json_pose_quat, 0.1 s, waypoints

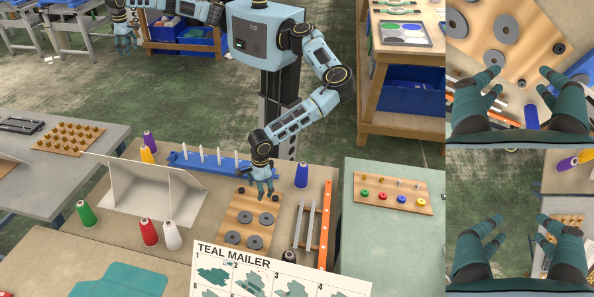R 435 -480 410, 0 0 -100, 86 51 0, 49, tips 19 -33 131, 19 33 131, -19 33 131, -19 -33 131. L 455 372 110, -1 -1 -100, -39 -92 1, 59, tips 18 38 131, 19 -37 131, -19 -38 131, -19 38 131. Base. Camera 1046 900 968, -49 -59 -64, -73 68 -7
{"right": {"position": [0.435, -0.480, 0.410], "rotation": [0.001, 0.495, 0.869, 0.000], "gripper": 0.049, "thumb": [0.019, -0.033, 0.131], "index": [0.019, 0.033, 0.131], "middle": [-0.019, 0.033, 0.131], "ring": [-0.019, -0.033, 0.131]}, "left": {"position": [0.455, 0.372, 0.110], "rotation": [0.005, 0.980, -0.199, -0.004], "gripper": 0.059, "thumb": [0.018, 0.038, 0.131], "index": [0.019, -0.037, 0.131], "middle": [-0.019, -0.038, 0.131], "ring": [-0.019, 0.038, 0.131]}, "base": [0.000, 0.000, 0.000]}

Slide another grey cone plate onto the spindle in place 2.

{"right": {"rotation": [-0.002, 0.492, 0.871, 0.000]}, "left": {"position": [0.482, 0.426, 0.077], "rotation": [0.000, 0.982, -0.186, -0.002], "gripper": 0.060, "index": [0.019, -0.038, 0.131], "middle": [-0.019, -0.038, 0.132]}}
